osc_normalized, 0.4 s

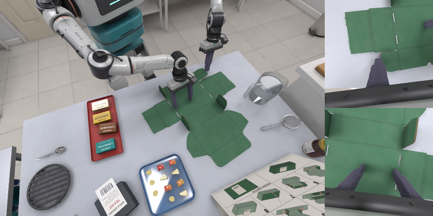R 554 4 777, 26 -5 -96, -21 -98 0, 85. L 502 263 798, 21 -19 -96, -21 -97 15, 0. Base. Camera 800 -339 1496, -36 29 -88, 68 73 -4

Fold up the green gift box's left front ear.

[0.000, 0.000, 0.000, 0.000, 0.000, 0.000, -0.33, -0.048, -0.209, 0.125, -0.147, 0.037, 0.009, 1.00, 0.000, 0.000, 0.000]
